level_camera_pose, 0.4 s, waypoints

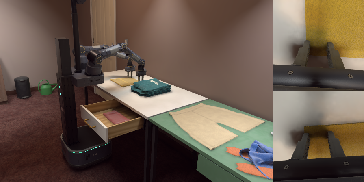R 61 694 2278, 0 100 0, -83 0 -56, 35. L -66 695 2472, 0 100 0, -83 0 -56, 32. Base. Camera 1491, 1 33 94, 100 -2 0
R515674820500600500417500444035 L483674868500600500417500444032 B500500500

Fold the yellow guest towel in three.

R516675820500600500417500444034 L484675868500600500417500444032
